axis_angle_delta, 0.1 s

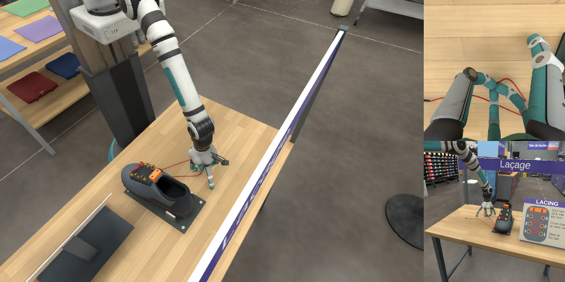R 680 -128 23, 0 0 -100, -72 -69 0, 2, tips 0 -8 133, 90 -29 145, 6 7 135, -6 8 135, -89 -29 145. Base. Camera 1028 -482 849, -39 46 -80, 76 65 0

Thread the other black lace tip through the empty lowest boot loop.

position: -0.9 0.9 -1.1; rotation: -0.38 -0.60 -0.70 0.2; gripper: 0.0; thumb: 0.0 0.6 -0.4; index: 0.0 0.0 0.0; middle: -0.5 -0.6 -0.5; ring: 0.6 -0.6 -0.6; little: 0.0 0.0 0.0
base: 0.0 0.0 0.0
